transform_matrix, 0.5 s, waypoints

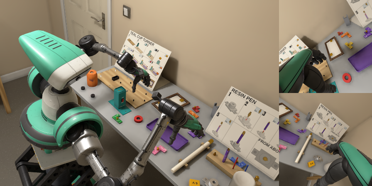R 370 -467 347, 0 0 -100, 100 0 0, 96, tips 15 -12 123, 21 106 124, 4 106 125, -13 107 122, -28 104 102. L 469 -22 257, 0 0 -100, -99 -15 0, 78, tips 15 0 124, 21 -94 125, 4 -93 125, -12 -94 122, -28 -95 107. Base. Camera -175 -928 1068, 46 65 -61, 84 -54 6
right matrix: 0.000 1.000 0.000 0.370 1.000 0.000 0.001 -0.467 0.001 0.000 -1.000 0.347; gripper: 0.096; thumb: 0.015 -0.012 0.123; index: 0.021 0.106 0.124; middle: 0.004 0.106 0.125; ring: -0.013 0.107 0.122; little: -0.028 0.104 0.102
left matrix: 0.147 -0.989 -0.004 0.469 -0.989 -0.147 0.004 -0.022 -0.005 0.003 -1.000 0.257; gripper: 0.078; thumb: 0.015 0.000 0.124; index: 0.021 -0.094 0.125; middle: 0.004 -0.093 0.125; ring: -0.012 -0.094 0.122; little: -0.028 -0.095 0.107
base: 0.000 0.000 0.000

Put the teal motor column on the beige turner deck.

right matrix: 0.000 1.000 0.000 0.370 1.000 0.000 0.000 -0.467 0.000 0.000 -1.000 0.347
left matrix: 0.147 -0.989 -0.004 0.470 -0.989 -0.147 0.004 -0.022 -0.004 0.004 -1.000 0.257; thumb: 0.015 -0.001 0.124; middle: 0.004 -0.094 0.125; little: -0.028 -0.095 0.106
base: -0.003 0.127 -0.123
